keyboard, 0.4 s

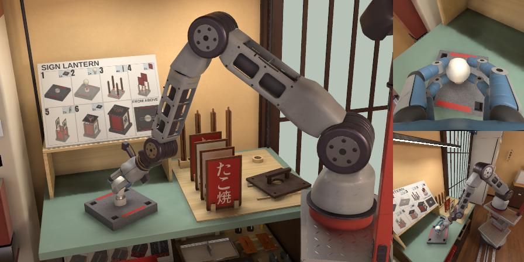R -275 712 1416, -61 66 44, 59 0 81, 31, tips 19 -24 146, 18 23 146, -18 24 146, -18 -25 146. Base. Camera 1621, -1 36 93, 100 3 0

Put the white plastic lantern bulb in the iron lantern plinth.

> z14 thumb 0 -20 4 index -1 26 6 middle -1 28 7 ring -1 -27 7
